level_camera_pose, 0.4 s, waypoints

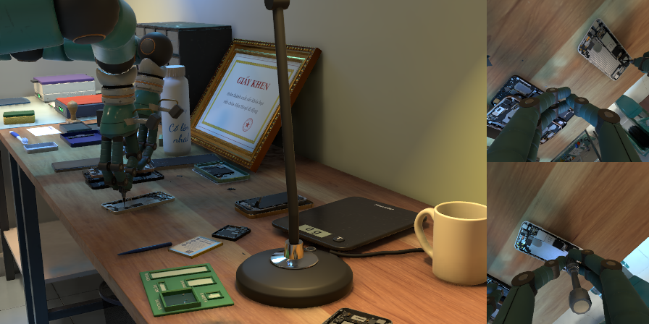R -228 335 1197, 0 100 0, -37 0 -93, 3, tips 0 -9 145, 12 9 146, -12 13 145. L -231 335 1342, -20 95 -23, -33 -29 -90, 0, tips 0 6 145, 12 -4 146, -12 -3 146. Base. Camera 391, -1 25 97, 100 2 0
R443584549500600500463500407003t500500500i500500500m500500500 L442584585480595477467471410000t500500500i500500500m500500500 B500500500

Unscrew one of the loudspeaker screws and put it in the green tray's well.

R443584549500600500473500404000t500519490i500490496m500479490 Lt500498499i500502499m500502500
